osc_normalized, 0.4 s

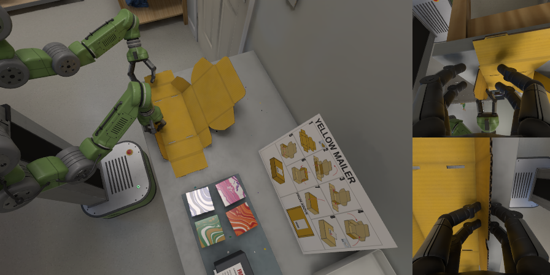R 400 -46 39, 2 0 -100, -100 0 -2, 0, tips 18 -6 145, 18 6 146, -18 6 147, -18 -6 146. L 418 202 39, -6 -68 -73, 98 -18 8, 53, tips 19 35 147, 18 -34 147, -18 -35 147, -18 35 146. Base. Camera 447 -481 885, 16 34 -93, 93 -36 3

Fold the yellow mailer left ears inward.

[0.000, -0.002, 0.000, 0.000, 0.000, 0.000, 1.00, 0.000, 0.000, 0.000, 0.000, 0.000, 0.000, 0.000, 0.000, 0.000, 0.000, 0.000, 0.000, 0.127, -0.279, 0.034, 0.001, -0.004, -0.006, 0.15, 0.000, 0.000, 0.000, 0.000, 0.000, 0.000, 0.000, 0.000, 0.000, 0.000, 0.000, 0.000, 0.000, 0.000, 0.000]
